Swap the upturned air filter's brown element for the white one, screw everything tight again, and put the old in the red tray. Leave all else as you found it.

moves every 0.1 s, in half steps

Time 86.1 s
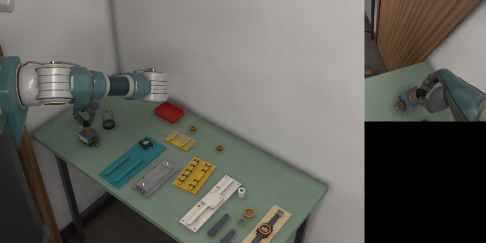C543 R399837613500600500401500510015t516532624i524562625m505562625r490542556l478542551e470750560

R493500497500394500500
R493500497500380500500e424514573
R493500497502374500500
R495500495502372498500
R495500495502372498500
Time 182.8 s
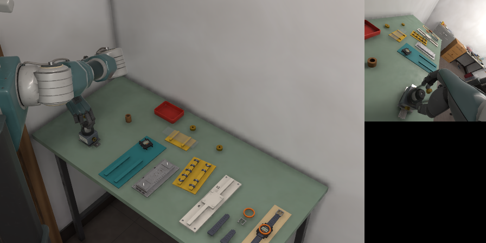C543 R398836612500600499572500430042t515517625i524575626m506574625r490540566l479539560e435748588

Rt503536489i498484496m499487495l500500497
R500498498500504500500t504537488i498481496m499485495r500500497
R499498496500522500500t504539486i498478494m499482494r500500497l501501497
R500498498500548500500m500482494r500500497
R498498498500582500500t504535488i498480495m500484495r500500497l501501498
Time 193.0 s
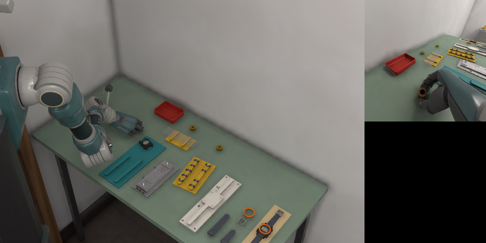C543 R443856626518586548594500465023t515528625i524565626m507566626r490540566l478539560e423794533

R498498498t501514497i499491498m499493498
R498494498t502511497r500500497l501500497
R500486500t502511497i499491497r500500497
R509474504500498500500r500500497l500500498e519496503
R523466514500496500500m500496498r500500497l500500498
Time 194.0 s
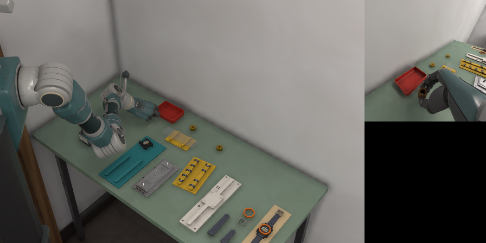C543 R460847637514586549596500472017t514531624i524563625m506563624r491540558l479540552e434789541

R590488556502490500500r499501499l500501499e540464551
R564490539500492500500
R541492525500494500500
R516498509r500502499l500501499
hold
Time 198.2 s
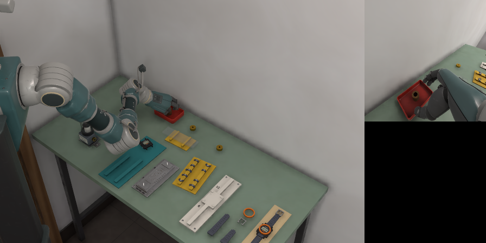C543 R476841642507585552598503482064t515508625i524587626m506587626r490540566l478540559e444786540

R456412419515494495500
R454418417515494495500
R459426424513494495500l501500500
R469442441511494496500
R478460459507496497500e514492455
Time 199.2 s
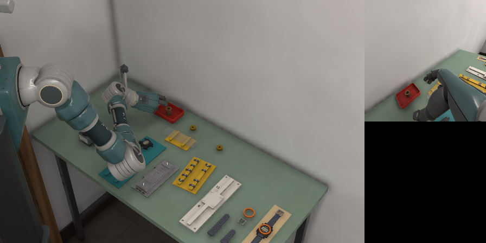C543 R465819622508577564599500488080t515499624i524594626m506594626r490540566l479539560e450786513

hold
hold
hold
hold
hold
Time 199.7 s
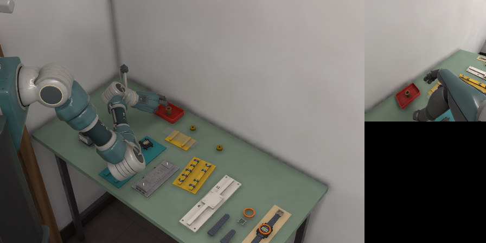C543 R465819622508577564599500488080t515499624i524594626m506594626r490540566l479539560e450786513

done
